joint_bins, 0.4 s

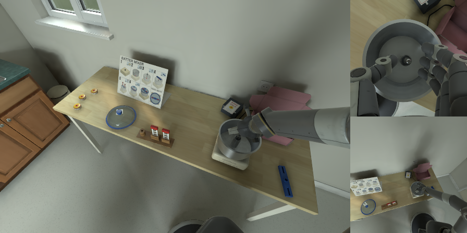R joints -3 24 33 122 -59 14 114, 543 319 247, 40 29 -87, 79 -59 16, 44, tips 0 -34 175, 30 33 178, 0 32 178, -30 33 178. Torso joints 885. Base. Head 48 51. Camera -9 214 909, 42 47 -78, 74 -67 0

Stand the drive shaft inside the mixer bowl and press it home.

169 153 178 112 169 150 59 73 128 128 128 128 128 128 128 128 128 128 128 128 128 128 128 128 128 128
